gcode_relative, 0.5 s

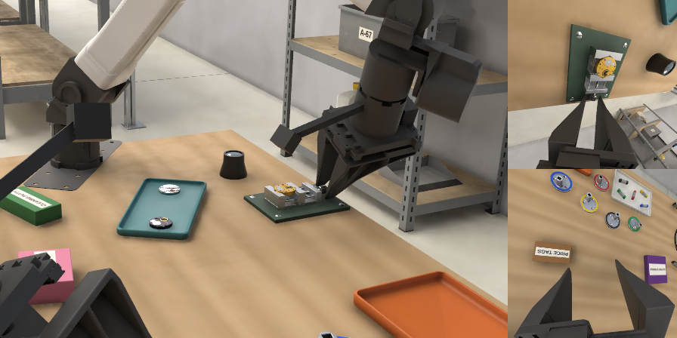R 313 -312 113, 58 18 -79, 76 -47 44, 75. L 400 246 22, -15 38 -91, -56 73 39, 20. Camera 450 -722 397, -14 93 -35, 99 16 4

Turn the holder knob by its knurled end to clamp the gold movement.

T2 G91 G1 X-0.1 Y0.0 Z-0.4 A0.2 B-0.1 C0.1 S15.2
